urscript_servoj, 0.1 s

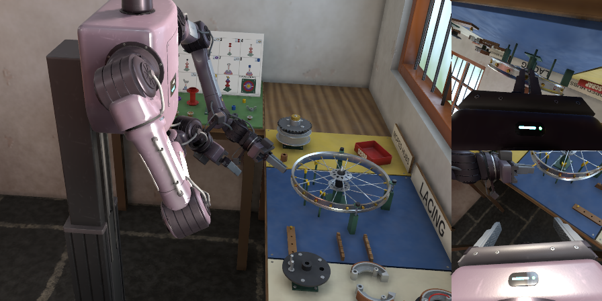R joints 26 14 -105 115 51 -70 15, 262 151 173, 49 44 -75, 67 -74 0, 110. L joints 27 68 -96 90 38 9 -97, 455 294 78, 80 -46 -40, 36 88 -30, 7. Torso joints 917. Base. Camera 314 -1125 952, -3 87 -50, 100 6 4
servoj([0.4624, 0.2372, -1.8305, 2.0050, 0.8907, -1.2239, 0.2705]) # right
rq_move(1) # right
servoj([0.4672, 1.1895, -1.6684, 1.5649, 0.6671, 0.1629, -1.6874]) # left
rq_move(238) # left
set_torso([0.917])
set_base([0.000, 0.000, 0.0000])

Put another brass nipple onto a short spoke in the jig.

servoj([0.4594, 0.2102, -1.8314, 1.9822, 0.8914, -1.2289, 0.2737]) # right
servoj([0.4714, 1.1887, -1.6666, 1.5670, 0.6605, 0.1590, -1.6872]) # left
rq_move(255) # left
set_base([0.000, 0.000, -0.0002])
